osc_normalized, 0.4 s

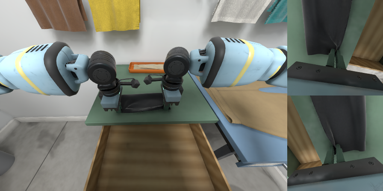R 510 -99 815, 0 -1 -100, 100 2 0, 9. L 495 109 815, 8 -1 -100, -100 -1 -8, 6. Base. Head 0 45. Camera 241 0 1154, 71 0 -71, 0 -100 0

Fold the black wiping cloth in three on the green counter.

[0.000, 0.000, 0.000, 0.000, 0.000, 0.000, 0.87, 0.016, -0.004, -0.005, 0.000, 0.000, 0.000, 0.88, 0.000, 0.000, 0.000, 0.000, 0.000]
